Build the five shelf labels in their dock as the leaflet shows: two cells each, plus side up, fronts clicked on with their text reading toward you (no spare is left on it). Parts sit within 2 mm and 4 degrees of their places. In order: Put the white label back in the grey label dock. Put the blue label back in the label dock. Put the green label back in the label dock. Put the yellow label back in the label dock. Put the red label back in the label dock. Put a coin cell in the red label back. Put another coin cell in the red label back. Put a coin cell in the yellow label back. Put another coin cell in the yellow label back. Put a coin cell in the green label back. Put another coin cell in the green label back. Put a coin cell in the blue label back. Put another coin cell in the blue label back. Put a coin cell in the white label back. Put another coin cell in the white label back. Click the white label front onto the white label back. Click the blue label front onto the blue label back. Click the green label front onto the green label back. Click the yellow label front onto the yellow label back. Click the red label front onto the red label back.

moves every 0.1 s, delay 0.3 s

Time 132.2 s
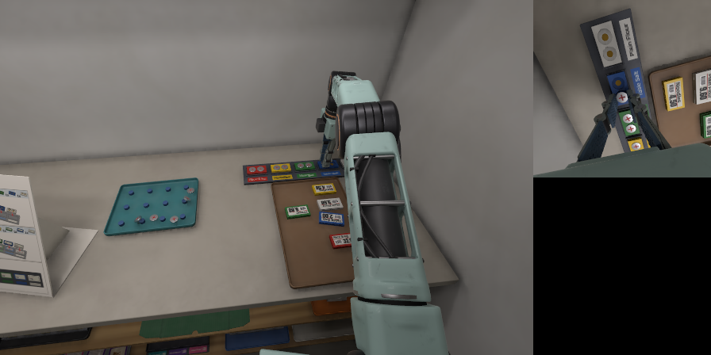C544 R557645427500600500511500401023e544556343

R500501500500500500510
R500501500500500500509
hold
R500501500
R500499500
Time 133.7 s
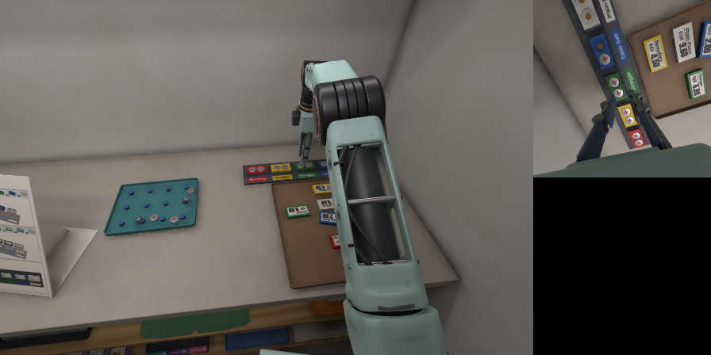C544 R534636422500600500501500400029e532545337

R447500487500509500500
R447500487500509501500
R447499487500509501500
R448500488500509500500
R447501487499509500500
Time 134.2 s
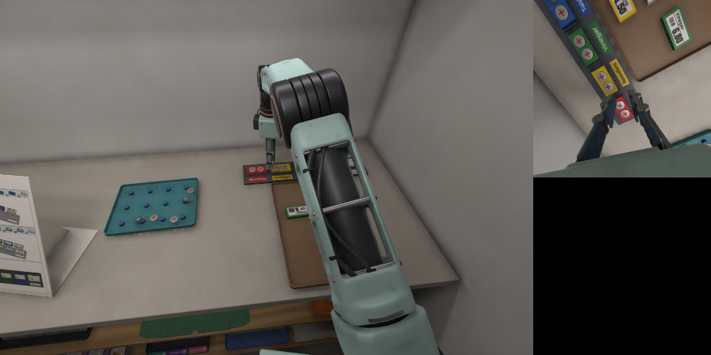C544 R505636415500600500485500401029e517541332

R447500487499509500500
R447500487500509500500
R448500487500508501500
R447500488500508501500
R448501488500507500500
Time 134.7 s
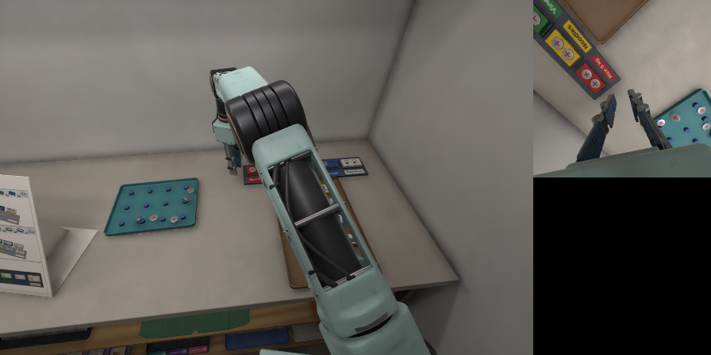C544 R476636408501600500468500405029e503543328

R447504487500506500500
R452508488500506501500
R463516491500504501500
R475522494500503501500
R489519498
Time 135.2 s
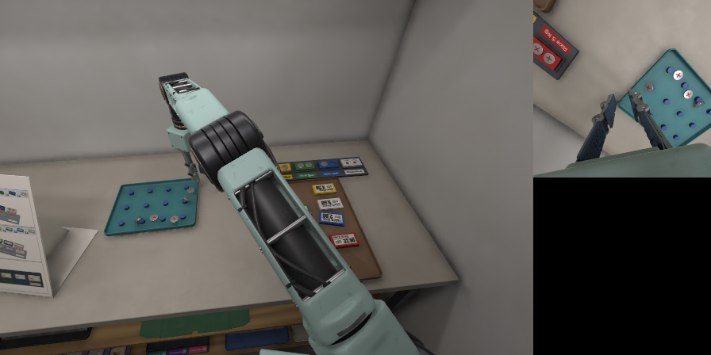C544 R447637402501600500455500410029e490554325

R497511500
R499505500
R500502500
hold
hold
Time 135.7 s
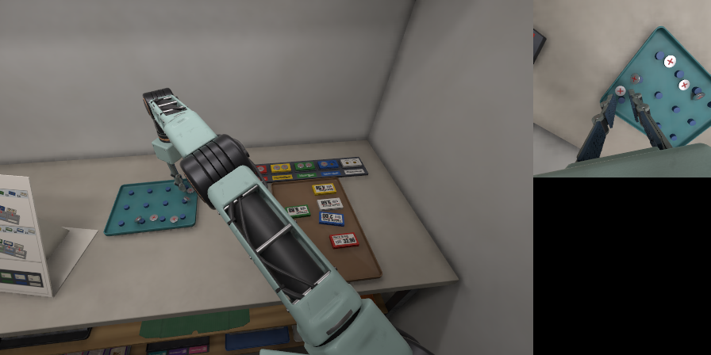C544 R438645399500600500452500412029e485564326

hold
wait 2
R500504501500501499500
R500507502
R500509502500501500500
R500507501
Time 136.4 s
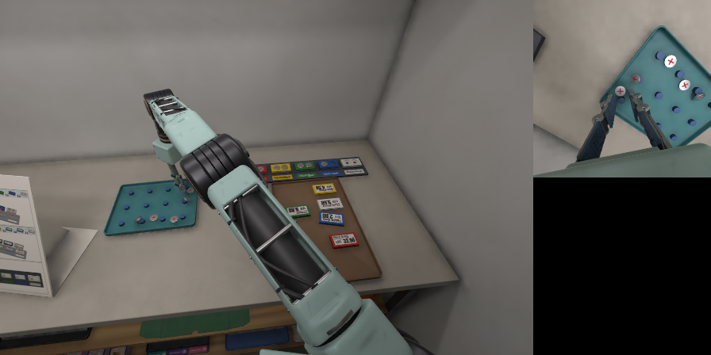C544 R438645399500600500452500412029e485564326

R500505500
R500504500
hold
R500501500
hold
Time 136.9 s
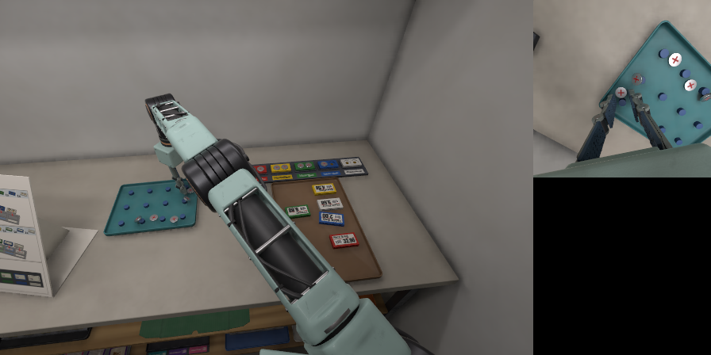C544 R438649400500600500451500413029e484567326

R500500500500500500489
hold
hold
hold
hold
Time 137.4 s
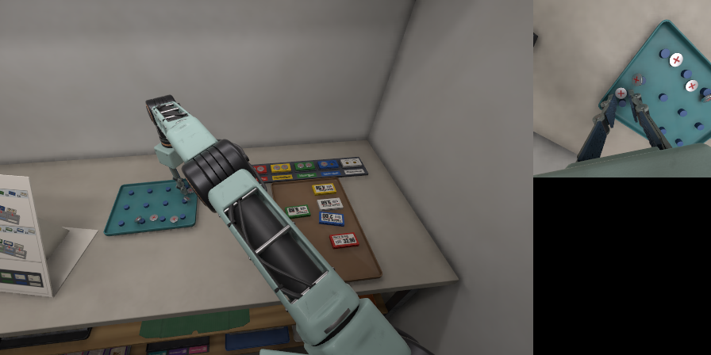C544 R438649400500600500451500413023e484567327

R500500500500500500494
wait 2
R500489500
R503477501
R516470504500498500500
R530471507500496500500
R542479510500495500500
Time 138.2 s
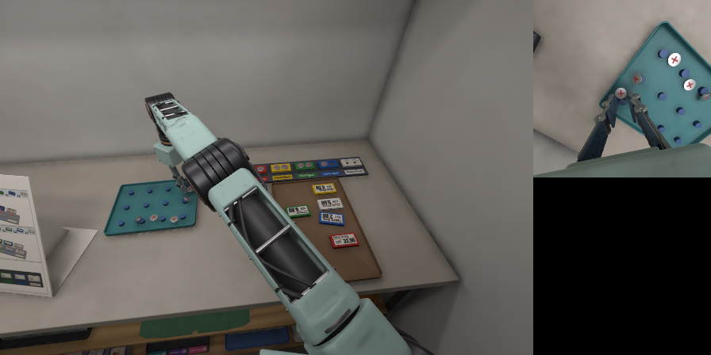C544 R438646400500600500451500413022e485566326

R549490511500494500500
R550498511500493500500
R551499512500493499500
R551499512500493499500
R551500512500492500500
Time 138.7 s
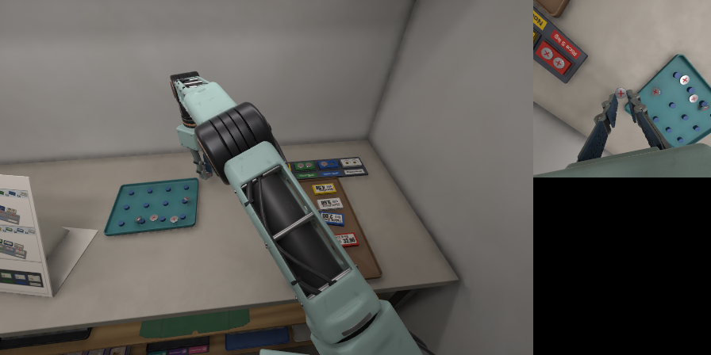C544 R458636405499600500459500409022e493550326

R551500512500492500500
R551500512500492499500
R551500512500491499500
R551500512500491500500
R551500512500491500500
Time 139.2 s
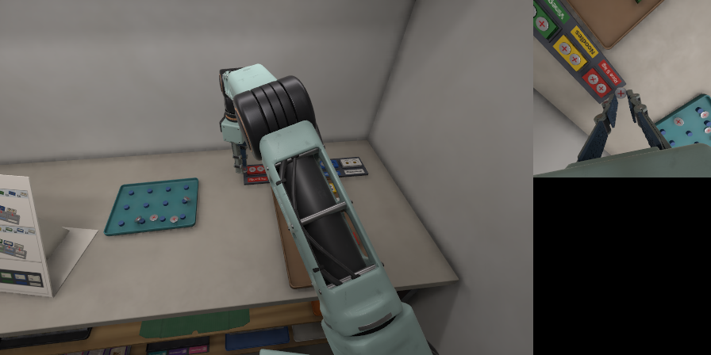C544 R486636411499600500472500404022e506542328

R550500512500492499500
R550500512500492499500
R552500512500492500500
R552500512500492500500
R550500512500492500500
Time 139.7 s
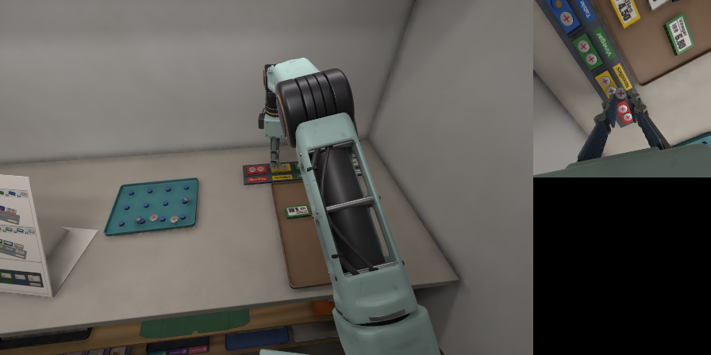C544 R514636417500600500489500401022e519541332

R549500512500493499500
R551501512500494499500
R550503511500494500500
R548506511501495500500
R537513509501497500500
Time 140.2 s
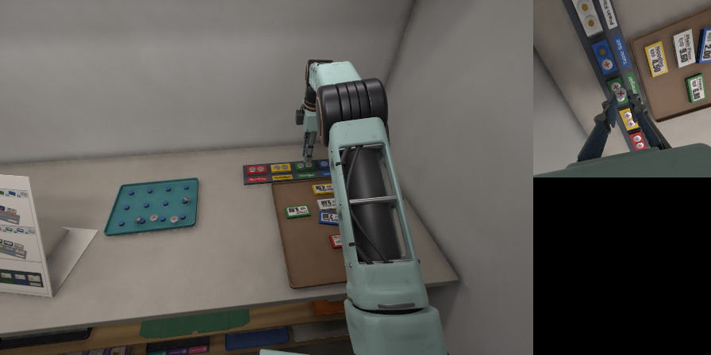C544 R540636423500600500502500400022e534546338

R523519506500498500500
R510516503
R503510501
R500504500
hold
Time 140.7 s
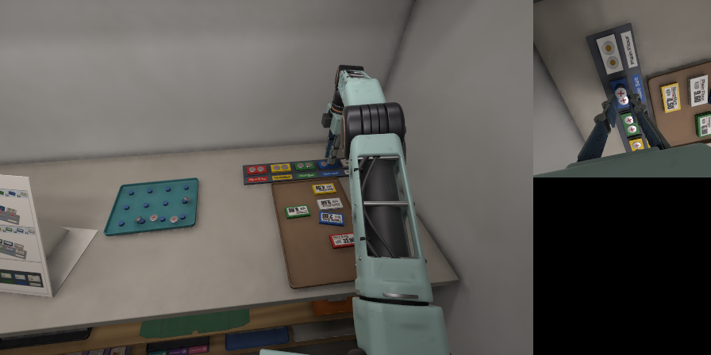C544 R562642428499600499511499401022e546557343

hold
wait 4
R500502500
R500503500
R500503500
R500502500
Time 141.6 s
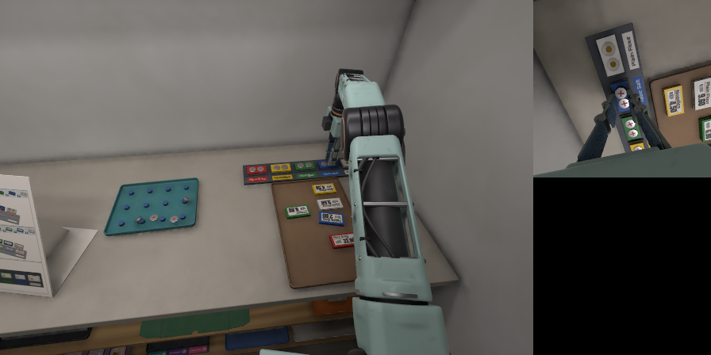C544 R562644428500600500511500401022e547558343

R500502500
R500502500
R500502500
hold
R500501500
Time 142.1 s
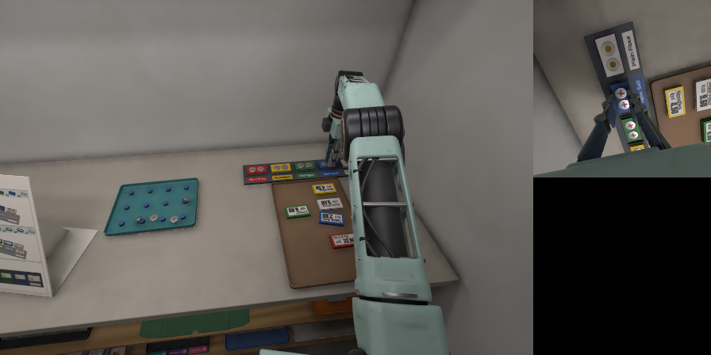C544 R562645428500600500511500401022e547559343

hold
hold
R500501500500500500510
R500501500500500500509
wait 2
R499495500
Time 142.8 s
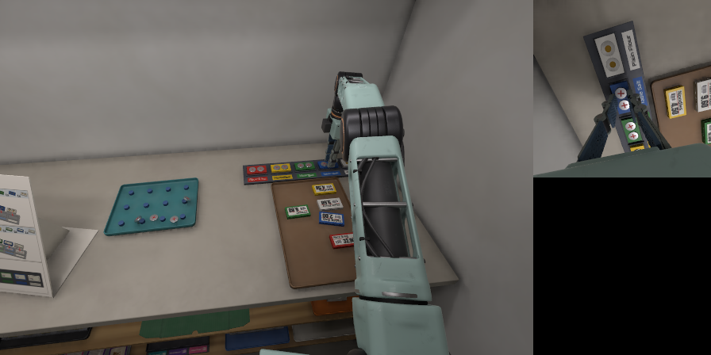C544 R562646428500600500511500401023e547559343

R498484499
R488476495
R471477488
R457485483
R452493481
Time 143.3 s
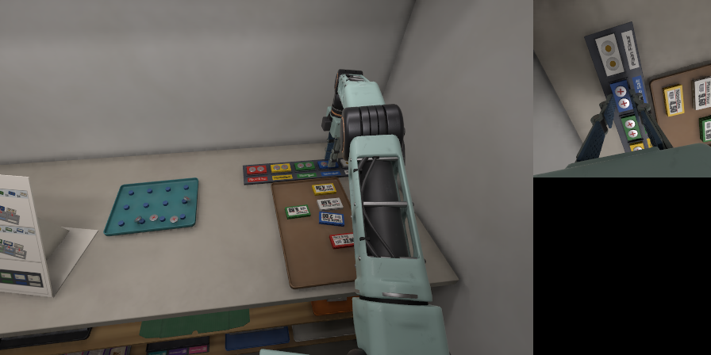C544 R562643428500600500511500401032e546557343

R452498480
R451499480
R450500480
R450500480
R451500480
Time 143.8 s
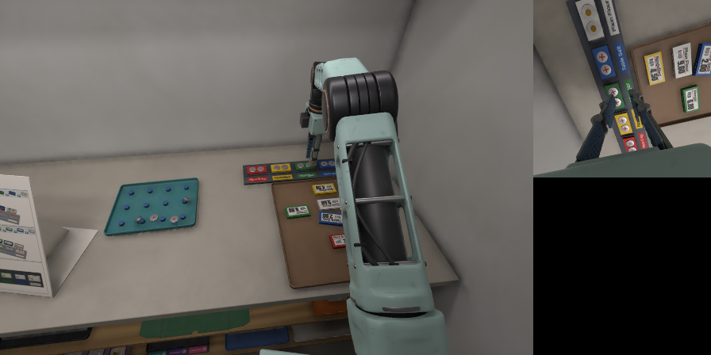C544 R540636419500600500511500401032e534541335

R450500479
R451500480
R450500480
R450499480
R450500480
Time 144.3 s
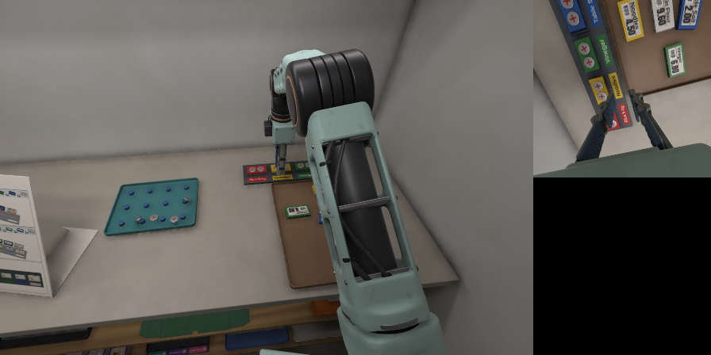C544 R513636408500600500510500401032e520533327

R450500480
R450500479
R451500480
R450500480
R450500480
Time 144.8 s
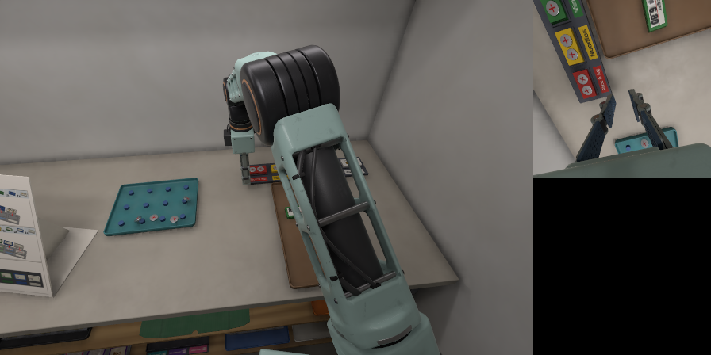C544 R485636397500600500510500401032e508530320

R450500480
R450500480
R451500480
R450501479
R450500479
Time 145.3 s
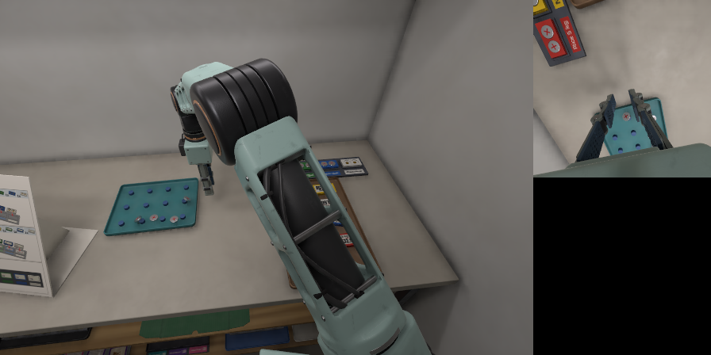C544 R457636387500600500510500401032e496533315

R451503480
R452507481
R460513485
R474520490
R488520495
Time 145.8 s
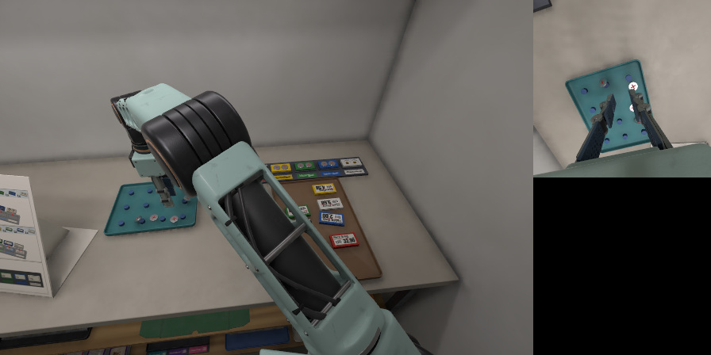C544 R430636376500600500510500401032e483541311

R496514498
R499506500
hold
hold
R500500500
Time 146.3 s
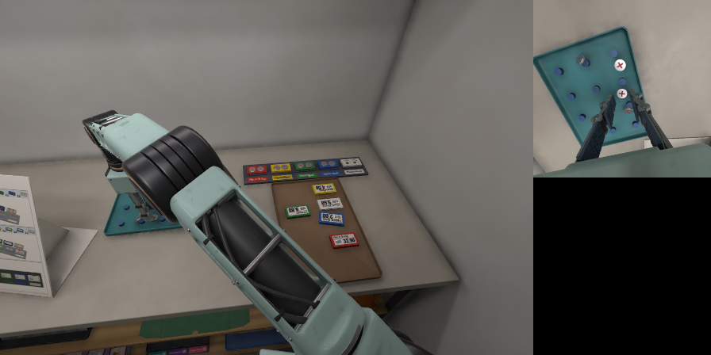C544 R417645371500600500511500401032e476550310

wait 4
R500504500
R500508500
R500510500
R500508500
R500505500
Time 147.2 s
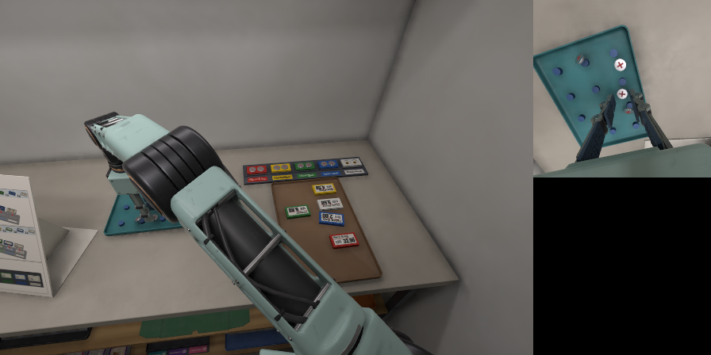C544 R417646371500600500511500401032e476550310

R500503500
R500502500
hold
hold
R500500500500500500486
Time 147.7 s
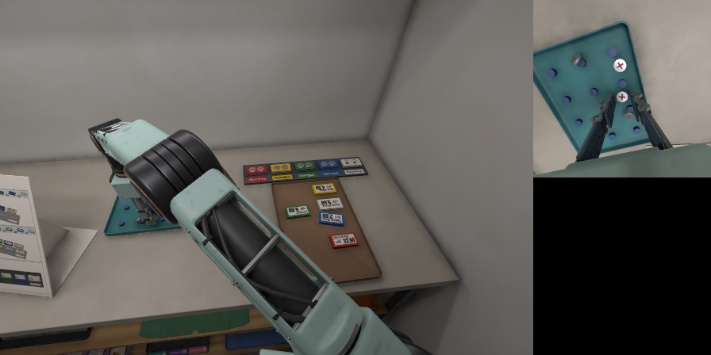C544 R418649371500600500511500401032e475552311

hold
hold
hold
hold
R500500500500500500493
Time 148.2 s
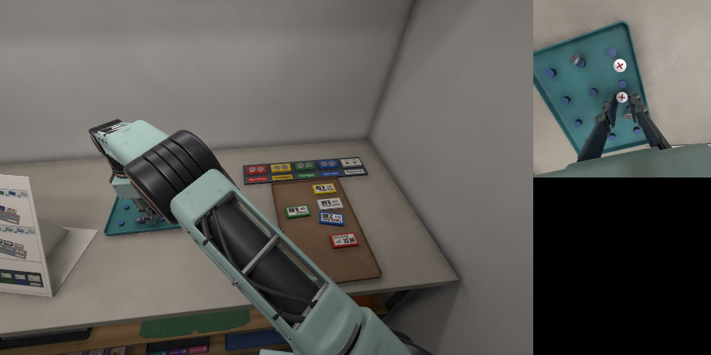C544 R418650371500600500511500401023e475552311

R500500500500500500504
hold
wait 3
R500492500
R500483500
R500475500
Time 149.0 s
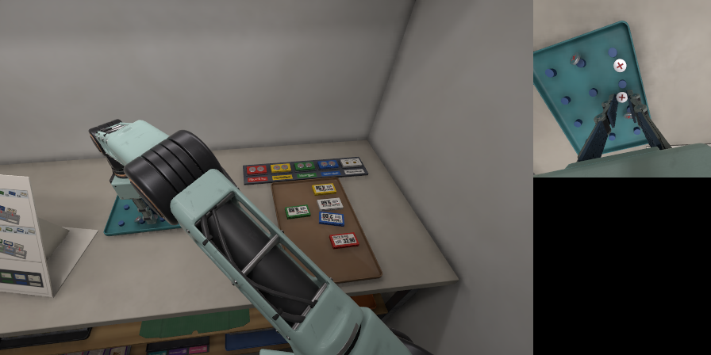C544 R418650371500600500511500401023e475552311

R500473500
R500477500
R500484500
R500492500
hold
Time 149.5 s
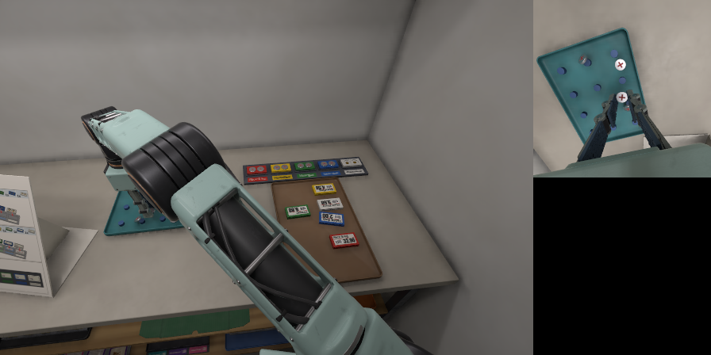C544 R417640371500600500511500401023e477548309

hold
hold
B501498500
B502492500
B503484500
B504476500
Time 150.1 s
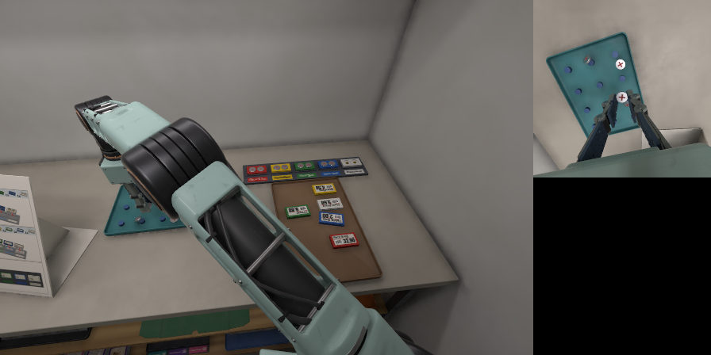C544 R418636371500600500511500401023e477547309

B505472500
B505471500
B504473499
B503479499
B503486500
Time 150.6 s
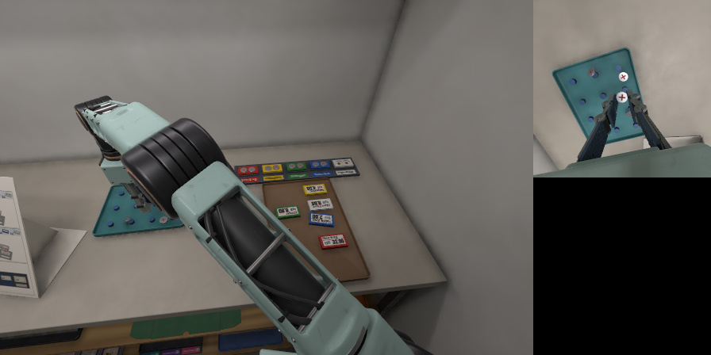C544 R418636371500600500511500401023e477547309

hold
hold
hold
hold
hold
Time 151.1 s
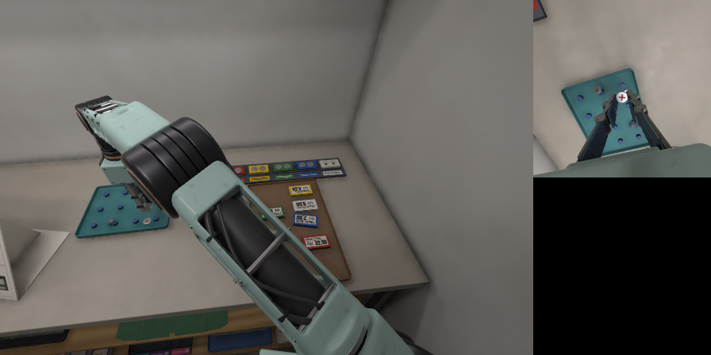C544 R417636371500600500511500401023e477546309

hold
R511500505
R524500510
R537499515
R545500518
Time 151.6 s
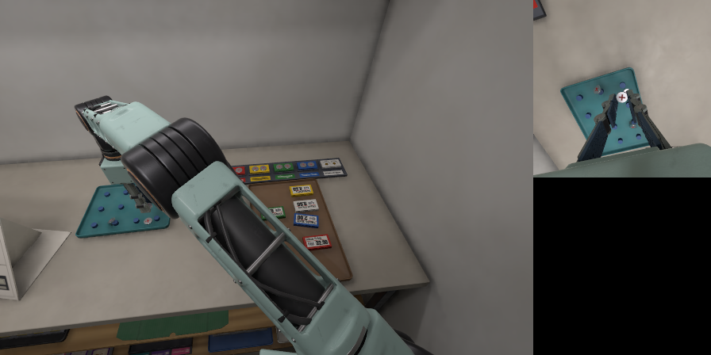C544 R418636371500600500511500401023e477547309

R549500521
R550500521
R550500521
R550499521
R549499521
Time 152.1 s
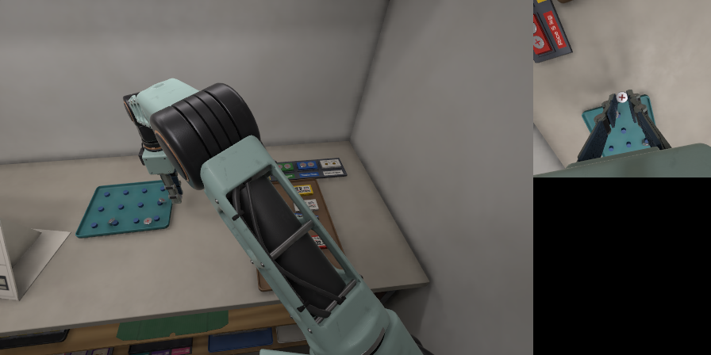C544 R440636380499600500511500401023e487537312

R549500520
R550501520
R550500521
R550500521
R550500521
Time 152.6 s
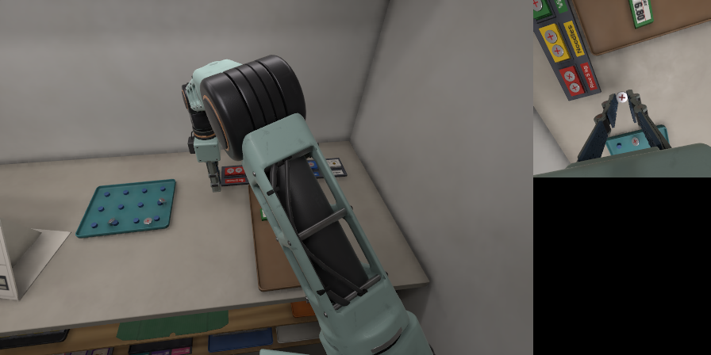C544 R468636391499600500511500401023e499532316

R550500521
R551500521
R550500521
R549500521
R550500521
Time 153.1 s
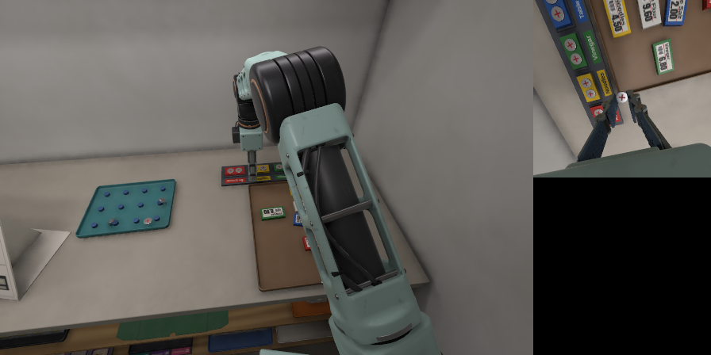C544 R496636402500600499511499401023e511531323

R549500520
R550500521501500499500
R550500520
R549500520
R550500521
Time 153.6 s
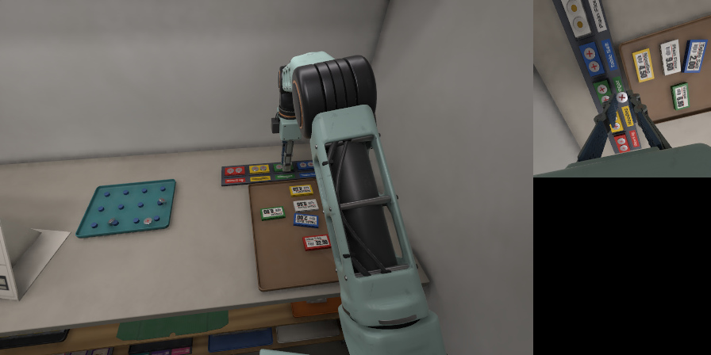C544 R523636414500600499511499401023e524536330

R549503521
R547506520
R536512515
R523517510
R511516505
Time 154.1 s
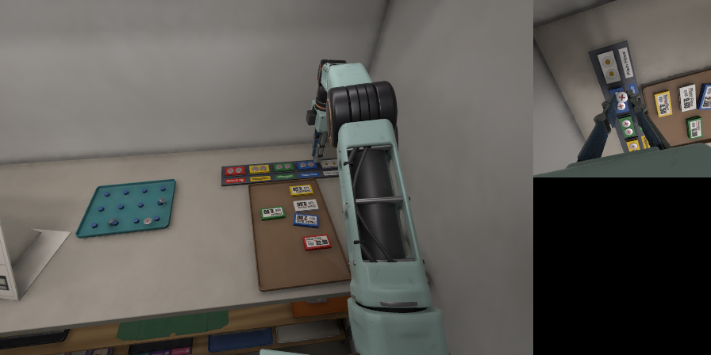C544 R551636425500600500511500401023e538547339

R503510502
R499504500
hold
R500500500
hold
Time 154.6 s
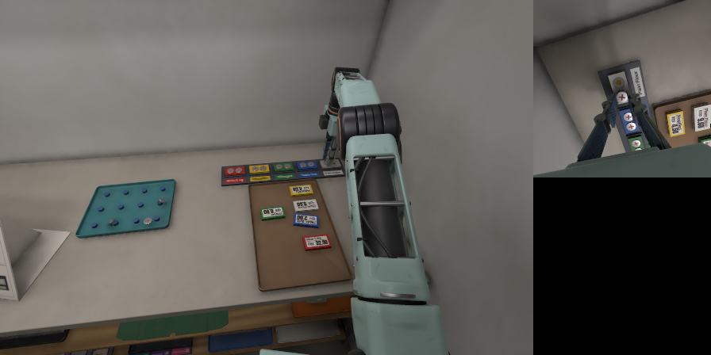C544 R560643428500600500511500401023e545558343

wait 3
R500502500499500501500
R500504500
R501505500
R500503500
R500502500
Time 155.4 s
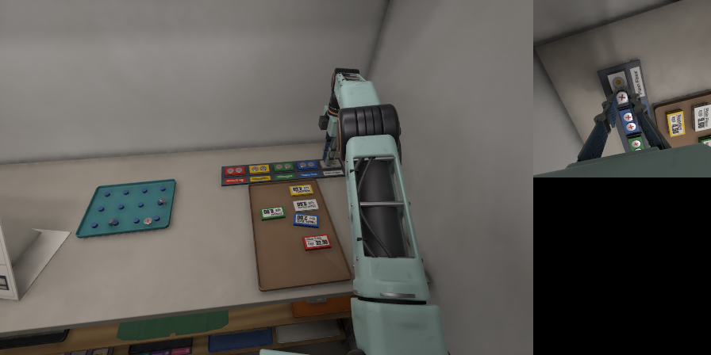C544 R560644428500600499511500401023e545558343

R500502500
R500502500
R500502500
hold
hold
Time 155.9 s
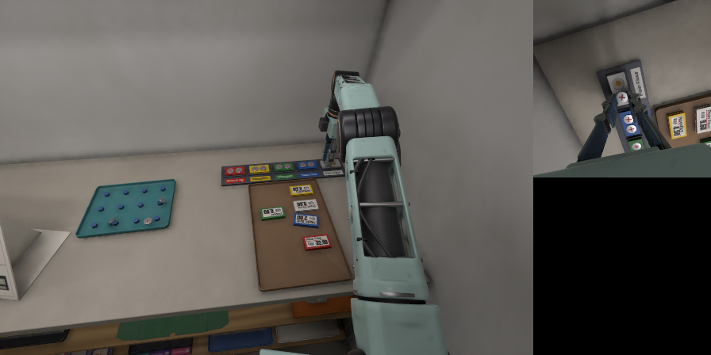C544 R560645428500600499511499401023e545560344

R500500500500500500510
R500500500500500500509
hold
hold
R500499500
R498489500
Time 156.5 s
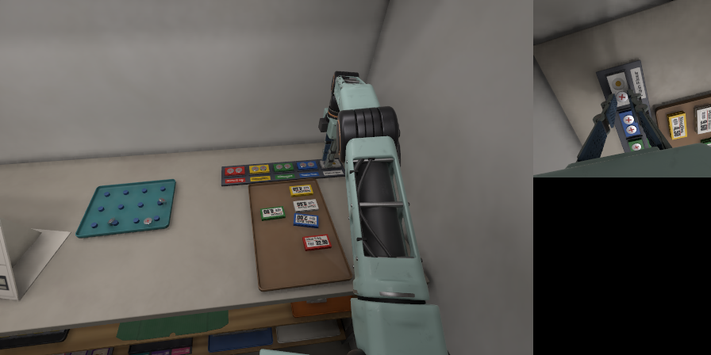C544 R560646428500600499511499401030e545560344

R494478498
R479476491
R463482484500499500497
R453489480
R450495478
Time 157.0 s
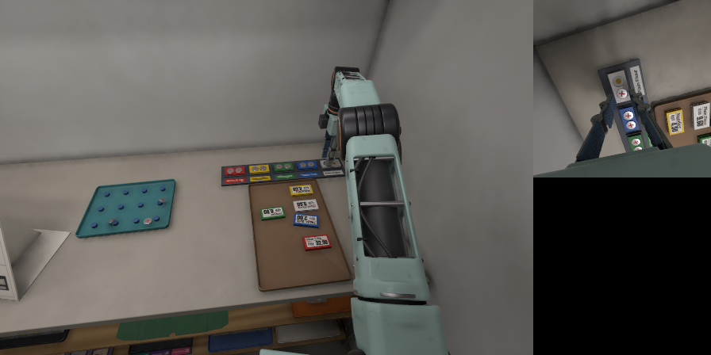C544 R559641428500600500511500401032e545557343

R451499478
R451500479
R451500479
R450500479
R449499478
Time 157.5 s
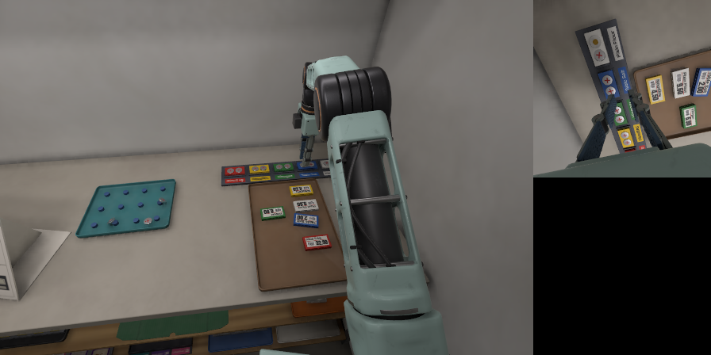C544 R534636418500600500511500401029e531539334

R449500478
R451500479
R450500479
R451499479
R450500478
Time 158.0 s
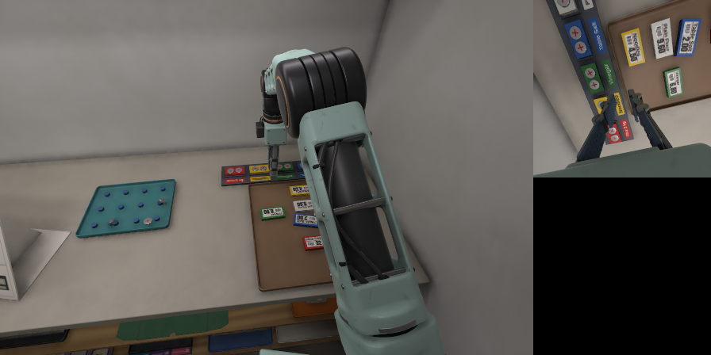C544 R507636406500600500511500401029e517532326

R450500479500499500500
R450500479
R449500479
R450500478
R450500478
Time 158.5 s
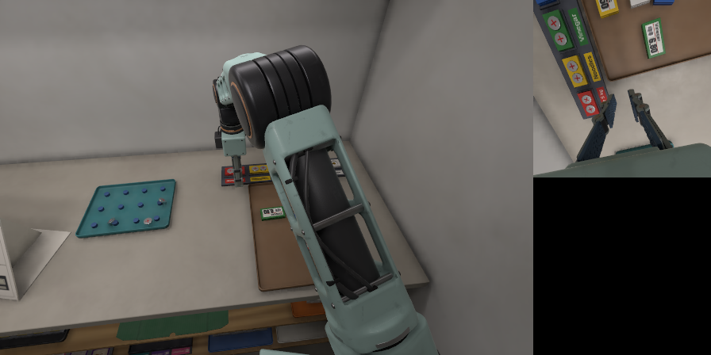C544 R479635395500600500512500401029e505530318

R450500479
R451500479
R451500479
R450500479
R450501479
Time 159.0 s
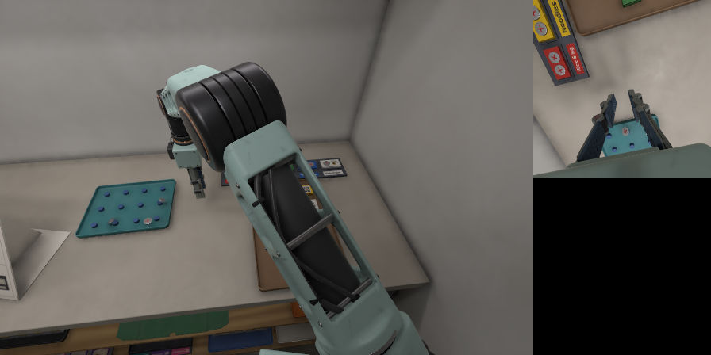C544 R451635383500600500512500401029e493533313

R452505479
R454510480
R466518486
R481522492
R493518497
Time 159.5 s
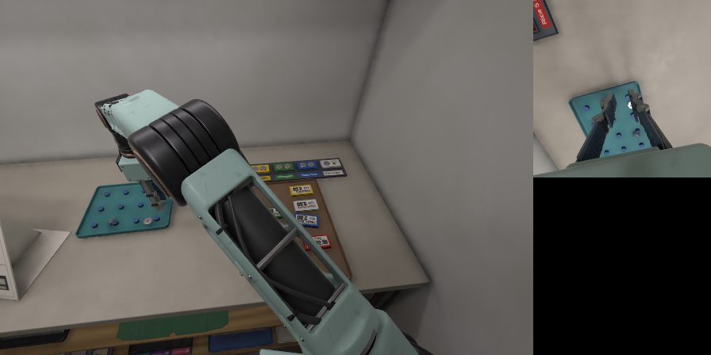C544 R424636372500600500512500401029e480542308

R498510499
hold
R500501501
hold
hold
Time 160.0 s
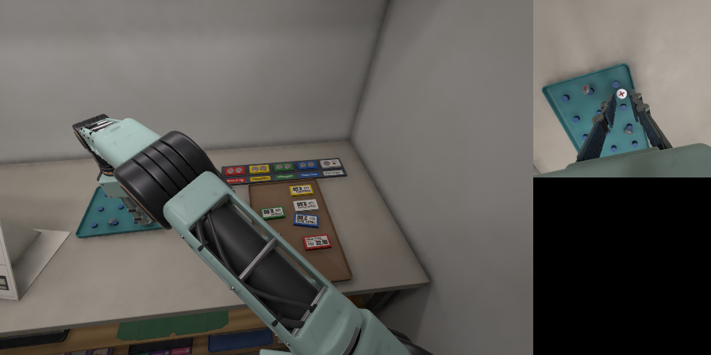C544 R414645367500600500512500401029e474551308

hold
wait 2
R500504500500499500500
R501508500500498500500
R501509500
R500507500
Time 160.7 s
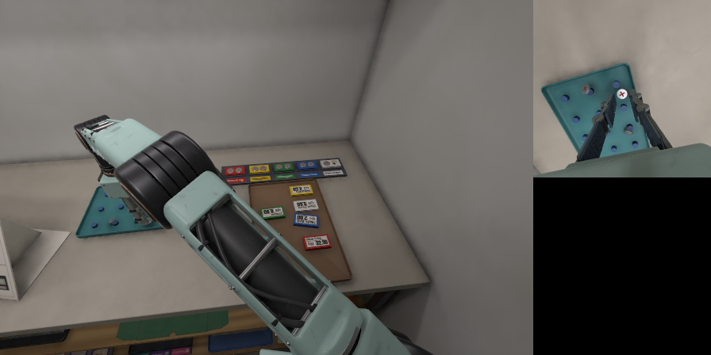C544 R414645368500600500513500401029e474551308

R500505500
R500504500
hold
R500501500
hold
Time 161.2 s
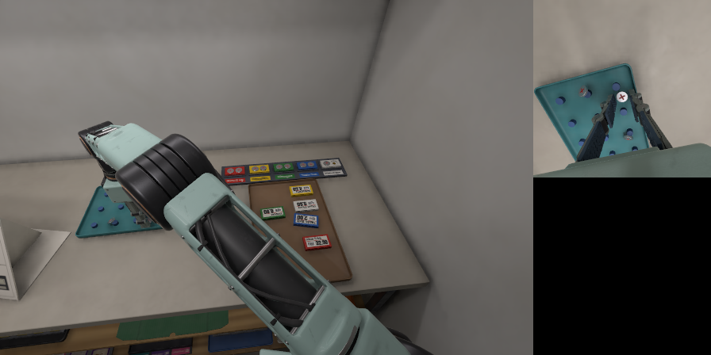C544 R414649368500600500514500401029e474552309

R500501500500499500489
hold
R500500500
hold
hold
R500500500500500500493
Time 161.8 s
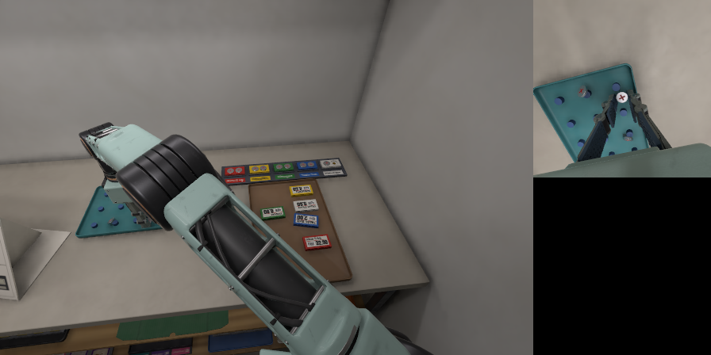C544 R414650368500600500515500401024e474552309

R500500500500500500504
hold
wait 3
R501488500
R503476501
R515469507
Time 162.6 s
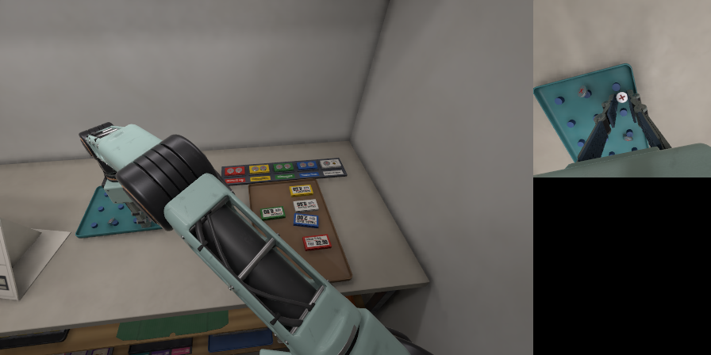C544 R414650368500600500515500401023e474552309

R529471513
R541480517500501500500
R547491518
R548498520
R549499521
